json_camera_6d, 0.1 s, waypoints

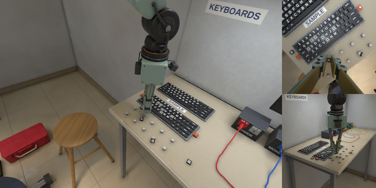R 25 57 623, -8 76 65, -5 64 -76, 15. Base. Camera 495, 8 -76 -65
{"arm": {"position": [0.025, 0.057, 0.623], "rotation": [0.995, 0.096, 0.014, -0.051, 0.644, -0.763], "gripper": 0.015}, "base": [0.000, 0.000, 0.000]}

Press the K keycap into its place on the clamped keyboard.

{"arm": {"position": [0.055, 0.058, 0.625], "rotation": [0.822, -0.320, 0.471, 0.564, 0.568, -0.599], "gripper": 0.012}, "base": [0.000, 0.000, 0.000]}
